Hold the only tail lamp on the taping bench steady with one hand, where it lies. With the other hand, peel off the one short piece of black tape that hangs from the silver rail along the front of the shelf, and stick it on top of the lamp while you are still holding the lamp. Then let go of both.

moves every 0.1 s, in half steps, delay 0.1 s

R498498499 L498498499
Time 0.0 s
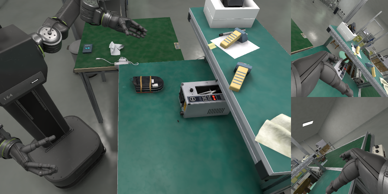C550 R427634309594514532533500405080t513490603i518589604m503590605r489590602l476588586e327684313 L489600417565519427434467433081t513510603i518411604m503411605r489410602l476412586e419596501

Rt506503501i500503499m500501500
Rt531522501i501508497m500508499r500503499
Rt549548489i503521488m500521494r499511496l498504498
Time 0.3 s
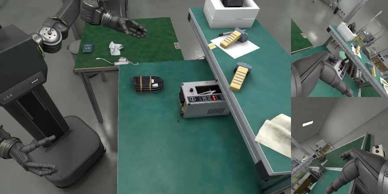C550 R427634309594514532533500405080t513490603i518589604m503590605r489590602l476588586e327683313 L489600417565520427434467433081t513510603i518411604m503411605r489410602l476412586e419596501

Rt544570472i504527481m500528489r497524487l495508494 L496498501
R496500501t512577460i504524481m500526486r496526483l492513488
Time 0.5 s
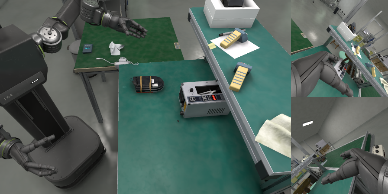C550 R427634309594514532533500405077t541507604i519597601m503598604r489593601l476588585e327683313 L489600417565520427434467433081t513510603i518411604m503411605r489410602l476412586e419596501

Rt490556467i502514486m500519486r497519486l492513488
Ri501505494r498510490l494511489
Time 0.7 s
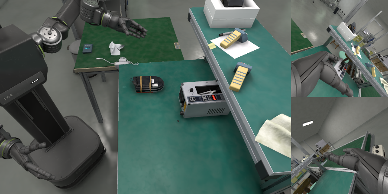C550 R427634309594514532533500405048t568555581i521615588m503617596r487611592l473593582e327683313 L489600417565520427434467433081t513510603i518411604m503411605r489410602l476412586e419596501

Rm501506494r499505495l497505494
Rt493504499i500500499
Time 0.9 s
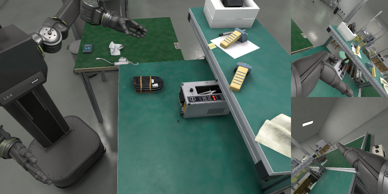C550 R427634309594514532533500405027t554582565i522619584m503626588r486619584l468601574e327684313 L489600417565520427434467433081t513510603i518411604m503411605r489410602l476412586e419596501

Rt495502500i500500499r500501499 Lm500501500
R498498499l499501498 Li498500500m500516499r500509501l500502501
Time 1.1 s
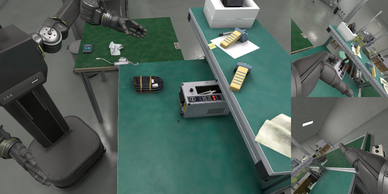C550 R427634309594514532533500405025t550585563i522618585m504628586r485622582l467602573e327684313 L489600417565520427434467433081t513510603i518411604m503411605r489410602l476412586e419596501

Rt498501500i500501499 Li497500500m500537488r500536496l502520506
Rt500501499i501504495 Li496500500m501548468r502554473l505545497
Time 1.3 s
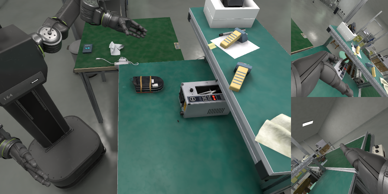C550 R427634309594514532533500405023t547586564i522617586m504628586r485622582l467602574e327684313 L489600417565520427434467433081t513510603i517411604m503414605r489411602l476413586e419596501

Li497500500m502537463r502546457l506552474
Li498500500m502517472r502523461l504535460
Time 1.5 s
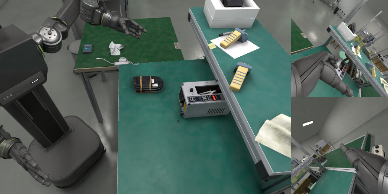C550 R427634309594514532533500405023t547587563i522617585m504628586r485622582l467601574e327683313 L489600417565520427434467433070t513510603i515411604m504446594r489444598l478432591e419596501

hold
Lm500502494l500501486
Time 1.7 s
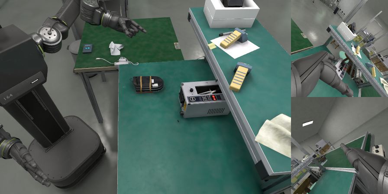C550 R427634309594514532533500405023t547587563i522618584m504628586r485622582l467601574e327683313 L489600417565520427434467433061t513510603i513411604m505462570r491467565l482467567e419596501

Li500501500m500501495r500499495l500499495
R503502513496496499500 L497506489496506507500t500494501i500506501
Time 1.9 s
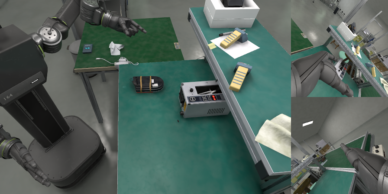C550 R427634309594514532533500405023t547587563i522618584m504628586r485622582l467601574e327683313 L489600417565520427434467433061t513511603i513411604m505463566r491467559l482468552e419596501

R509508534490492499500 L499518473489514518500t500491500i499511497
R519516559483486502500 L497530451479526530500t500489495i500514490
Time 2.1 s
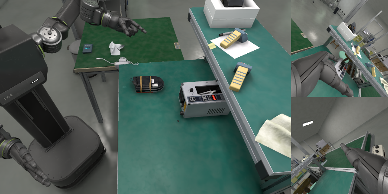C550 R427634309594514532533499406023t547587563i522618584m504628586r485622582l467601574e327684313 L489601417565520426434466433059t513510604i513413604m505464563r491466556l482467551e419596501

R528522580476480504500 L496536432468538541500t500487489i500513487
R532526594470474504500 L491530421458544547500t500488487i501510489
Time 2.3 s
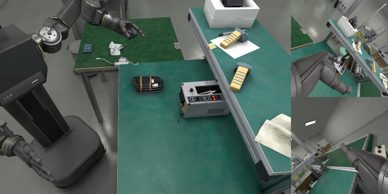C550 R429635313592516535536495407023t547587563i522618584m504628586r485622582l467601574e328684314 L489603413558521422433458439046t513502603i513424602m505464562r491466556l482467550e421597501

R535526601468472504500e518498501 L486516415452546547500t501489490i501510495
R534528603466470503500e523496498 L484500415446544545500t501489495i501510499
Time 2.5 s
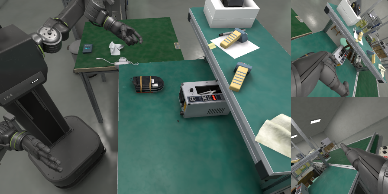C550 R432637321590520539542489410023t547587563i522618584m504628586r485622582l467601574e329685315 L488606406546519413433443452034t513493595i513431593m505464562r491466555l482467550e424600500

R534528605466470503500e530494496 L483486417443542542500t501490498i501512500
R534530603466470503500e535492495 L488470422437538541500t501489500i501510500
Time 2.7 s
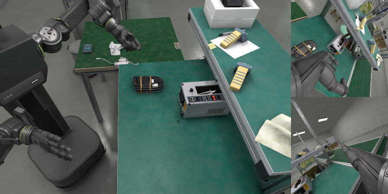C550 R435640330586525544549481415023t547587563i522618584m504628586r485622582l467601574e331684315 L486607399532511406437428470025t514488591i514437591m505464562r491466555l482467550e428603499

R534530603464468504500 L492456429434534538500i500505500
R534530603464468504500 L502444438432530537500t500494500i500503500
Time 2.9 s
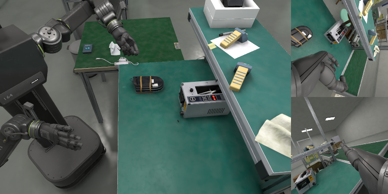C550 R438643339582531549557473422023t547587563i522618584m504628586r485622582l467601574e334684315 L485605392520498402444417490015t514481590i514444592m505464562r491466555l482467550e432606497

R534532603462466504500 L513436445430524537500i500501500
R534534603460466503500 L527430455428518536500t499502499i501506498r500500499l500500499
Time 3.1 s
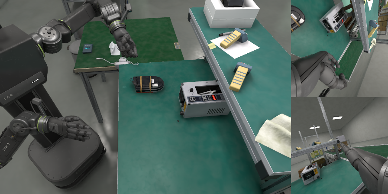C550 R441646347577537552564466431023t547587563i522618584m504628586r485622582l467601574e337683314 L484601386512481403454412512010t514477591i515445592m505464562r491466555l482467550e435609495

R536534603459464505500 L539428465425510538500t500502500i500501500r501500500l501500500
R535534601457464505500 L554430477425502538500t500499500i500501500r501500500
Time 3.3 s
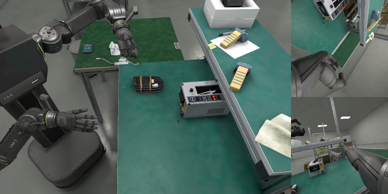C550 R444649356571544555570460442023t547587563i522618584m504628586r485622582l467601574e342682314 L486594382510463408466412532008t514476590i515447591m505464562r491466555l482467550e439612493

R535534599457462505500e577454484 L568434486427496540500t501493498i501505498m500500499r500500499l500500499
R532534596457462505500 L583444494430488543500t501498500i500499500m500499501r499500500l500501500
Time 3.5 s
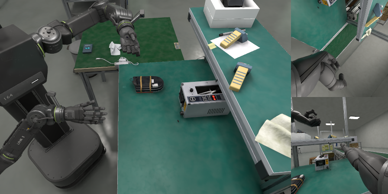C550 R447652365564552556576455454023t547587563i522618584m504628586r485622582l467601574e348679314 L490588380513445417476417551009t514477590i515448591m505464562r492466555l482467550e443614490

R531536591457462507500 L596458499433482546500t500498499i500501499m500499500
R529534585457464505500 L600476505439478548500t500501501i499496502m500500501r500500501l500500501
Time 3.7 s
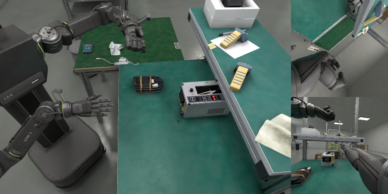C550 R450655373558560555581451469023t547587563i522618584m504628586r485622582l467601574e354675313 L497582380522432430485427567003t515473589i516451590m505464561r492466555l482467549e446617486

R525532573462466504500 L600492507448476546500
R521528566464468504500 L597506508456474546500
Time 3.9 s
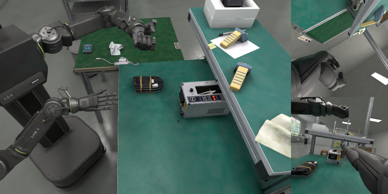C550 R453659381551568553585449484023t547587563i522618584m504628586r485622582l467601574e361671312 L507580380536425445490438578005t515473590i515449591m505463562r491466555l482468550e450619482

R521528566464468504500 L604526508463468552500
R523530567459466505500 L610546507465464559500
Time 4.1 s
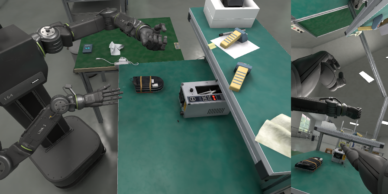C550 R455662386545574550586449498023t547587563i522618584m504628586r485622582l467601574e366667313 L516580381549424458492448585006t515474590i515447592m505464562r492466556l482467550e452619479

R523534567457464505500e578418517 L613572504471462567500
R522534564455464504500e580404520 L606594498478462571500
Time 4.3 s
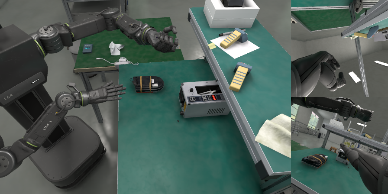C550 R456665392539580545586451511023t547587563i522618584m504628586r485622582l467601574e372662314 L525583382564429472491456589006t515474590i515447592m505464562r492466556l482467550e454617476

R521536560455464504500e576400527 L591614492486462573500
R518534557457464505500 L574624487494464575500
